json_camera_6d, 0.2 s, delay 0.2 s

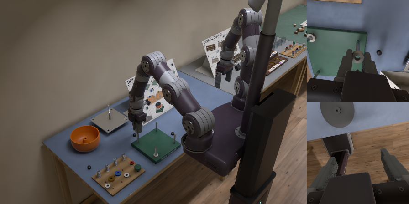R 394 -112 1759, 0 83 57, 70 -40 59, 94. L -87 148 1687, -1 82 57, -63 -44 64, 25. Base. Camera 1219, 0 -82 -57
{"right": {"position": [0.394, -0.112, 1.759], "rotation": [-0.715, -0.395, 0.577, 0.699, -0.404, 0.590], "gripper": 0.094}, "left": {"position": [-0.087, 0.148, 1.687], "rotation": [-0.776, 0.354, -0.522, -0.630, -0.445, 0.636], "gripper": 0.025}, "base": [0.000, 0.000, 0.000]}

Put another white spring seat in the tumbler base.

{"right": {"position": [0.394, -0.112, 1.759], "rotation": [-0.715, -0.395, 0.577, 0.699, -0.404, 0.590], "gripper": 0.094}, "left": {"position": [-0.085, 0.154, 1.694], "rotation": [-0.777, 0.353, -0.521, -0.630, -0.445, 0.637], "gripper": 0.017}, "base": [0.000, 0.000, 0.000]}
